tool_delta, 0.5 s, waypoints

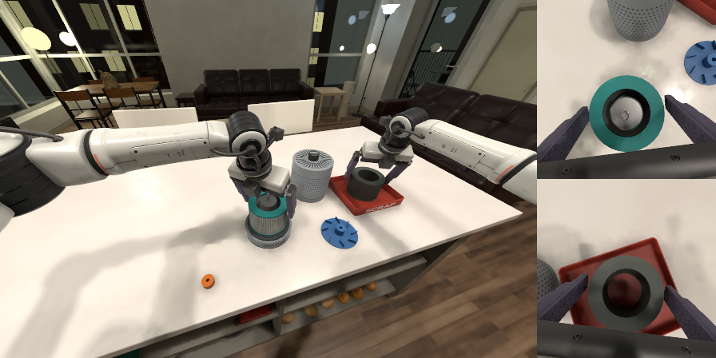R 364 405 525, 7 93 35, 98 0 -19, 128. L 0 371 356, 15 95 29, 89 0 -45, 128. Base. Head -5 38. Camera 474, 0 62 79, 100 0 0

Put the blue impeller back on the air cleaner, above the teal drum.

R480481443501498496500 L509495419502494481500
